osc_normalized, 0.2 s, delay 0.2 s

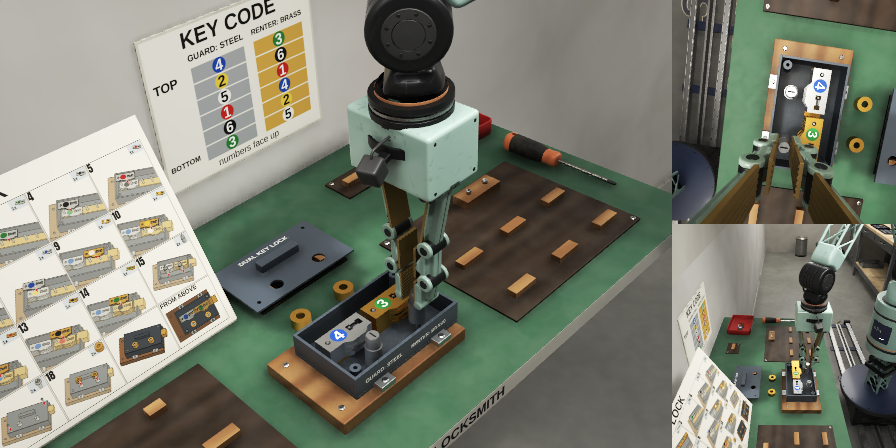R 777 140 100, 0 0 -100, 86 -52 0, 17. Base. Camera 619 887 750, 26 -77 -59, -96 -26 -8

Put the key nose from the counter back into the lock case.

[0.000, -0.001, -0.045, 0.000, 0.000, 0.000, 1.00, 0.000, 0.000, 0.000]
